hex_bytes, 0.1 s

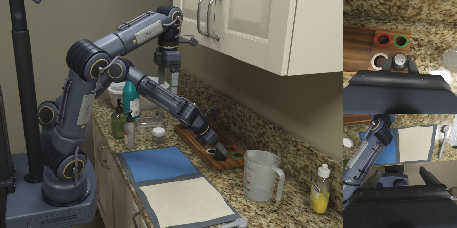R -7 338 1186, 0 100 0, 35 0 -94, 110. L 212 639 1335, 63 74 24, 35 0 -94, 37. Base. Camera 717, 1 35 94, 100 -2 0

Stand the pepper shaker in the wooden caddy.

8008008008008008000007EC800815800800800FCF800800800
